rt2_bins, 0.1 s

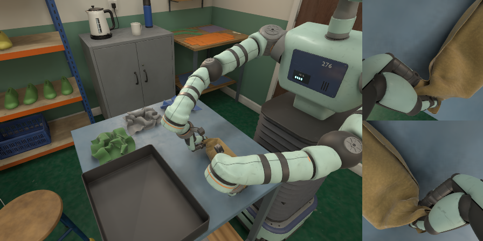R 502 -105 39, -93 0 -36, 36 0 -93, 0, tips 11 31 105, 17 42 105, 2 41 105. L 507 103 39, -94 0 -35, -35 7 93, 0, tips 13 -29 105, 18 -42 105, 4 -40 105. Base. Camera 881 332 576, -42 -68 -60, -85 53 -1

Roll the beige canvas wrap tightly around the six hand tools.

0 129 128 129 128 129 128 255 128 128 128 128 128 128 128 128 128 128 128 128 128 128 128 255 128 128 128 128 128 128 128 128 128 128 128 128
